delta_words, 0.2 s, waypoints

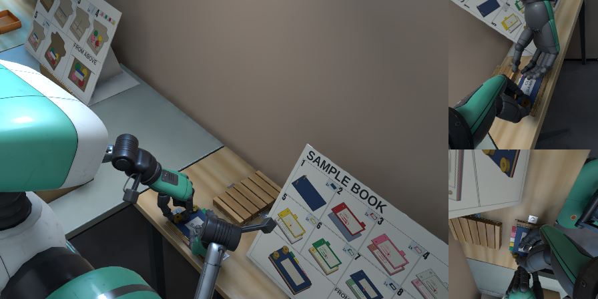R 2 937 776, -22 27 94, 7 96 -26, 17, tips 15 31 125, 21 63 125, 4 63 126, -12 63 121, -28 65 110. L -73 962 809, 1 100 2, -100 1 -3, 6, tips 15 -32 124, 15 -61 126, 6 -46 62, -10 -42 57, -22 -41 51. Base. Camera 1000, 3 68 74, 100 -4 0

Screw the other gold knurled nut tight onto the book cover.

R down 2 tipaway 0 open 1t500500500i500500500m500503501r500499500l500500500 L up 1 away 1 tipnear 1 cw 17 close 6t501492498i502510497m500500500r499499499l500499500 B500500500
